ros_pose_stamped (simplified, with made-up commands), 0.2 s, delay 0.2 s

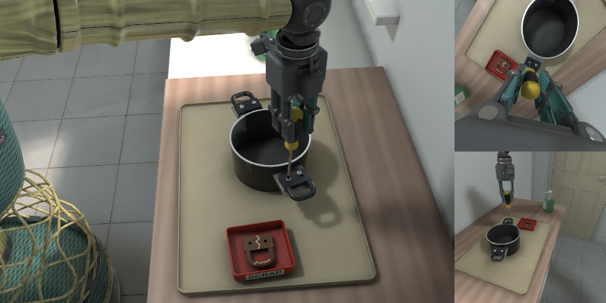R 838 -62 236, 1 1 -100, 79 61 1, 27. Camera 845 -688 836, -13 67 -73, 99 14 -5
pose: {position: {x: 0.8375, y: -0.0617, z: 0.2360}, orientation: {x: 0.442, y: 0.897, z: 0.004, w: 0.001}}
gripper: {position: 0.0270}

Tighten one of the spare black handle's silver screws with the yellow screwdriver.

pose: {position: {x: 0.8375, y: -0.0624, z: 0.2423}, orientation: {x: 0.602, y: 0.799, z: 0.000, w: 0.003}}
gripper: {position: 0.0175}
